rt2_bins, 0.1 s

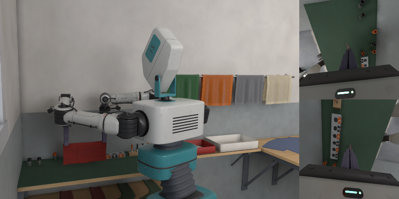R 533 50 148, 6 -2 -100, -94 34 -6, 2. L 606 259 148, 7 -2 -100, 94 -34 7, 2. Base. Camera -870 913 609, 75 -65 -13, -65 -76 2

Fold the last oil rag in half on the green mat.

0 127 128 126 128 126 128 255 127 128 125 128 128 128 254 128 128 128
